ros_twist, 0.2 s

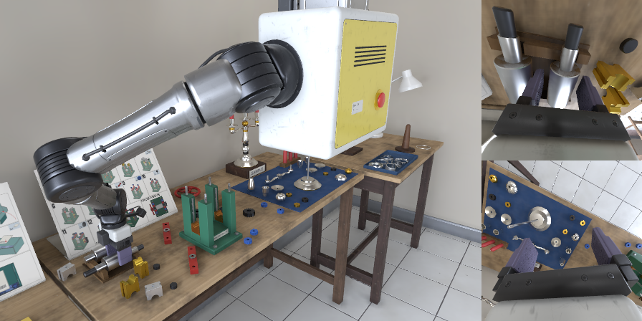R 327 -422 320, -31 -21 -93, -57 82 0, 94. L 478 322 42, -1 0 -100, -100 0 1, 58. Base. Camera -376 710 625, 64 -70 -32, -74 -67 -2

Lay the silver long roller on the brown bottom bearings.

right_twist: {linear: {x: 0.000, y: 0.000, z: 0.000}, angular: {x: 0.00, y: 0.00, z: 0.00}}
right_gripper: {position: 0.094}
left_twist: {linear: {x: -0.001, y: 0.002, z: -0.022}, angular: {x: 0.00, y: 0.00, z: 0.00}}
left_gripper: {position: 0.058}
cmd_vel: {linear: {x: 0.000, y: 0.000}, angular: {z: 0.00}}
